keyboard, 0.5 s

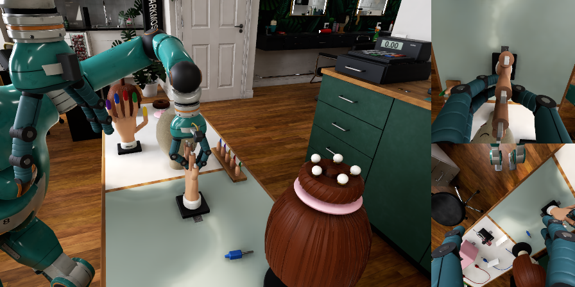R -214 193 348, 0 100 0, 32 0 95, 126, tips 0 -75 146, 12 74 147, -12 74 147. L -59 389 603, 3 100 -1, -94 2 -35, 5, tips 0 8 141, 12 -13 145, -12 -14 146. Camera 533, 1 47 88, 100 -2 0

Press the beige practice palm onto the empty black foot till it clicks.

L> r5 s2 k1 z9 thumb 0 22 9 index 0 -23 8 middle 0 -25 9
